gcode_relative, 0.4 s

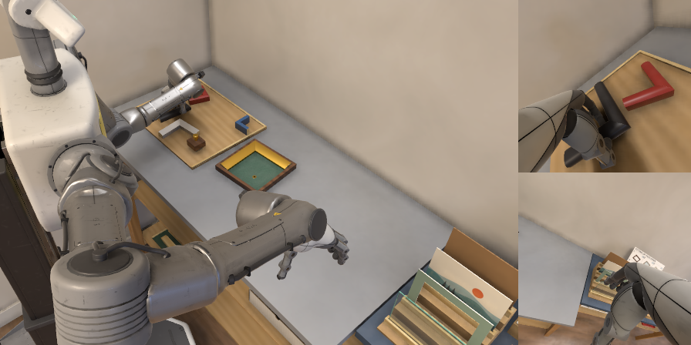R 428 -419 377, 0 0 -100, 100 0 0, 104, tips 9 -10 133, 25 112 135, 6 113 135, -11 113 131. L 463 633 17, 5 -16 -99, 26 -95 17, 12, tips 17 -31 122, 18 -71 123, 7 -47 77, -11 -44 69. Base. Camera 81 -916 1194, 31 65 -69, 91 -42 1

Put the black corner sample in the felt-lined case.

T2 G91 G1 X2.9 Y-6.6 Z30.2 A0.0 B0.0 C0.0 S0.0
T2 M100 (thumb) 0.1 -1.1 -0.3
T2 M100 (index) -0.4 1.1 -0.5
T2 M100 (middle) 0.0 -0.1 -4.9
T2 M100 (ring) 0.0 -0.6 -4.8
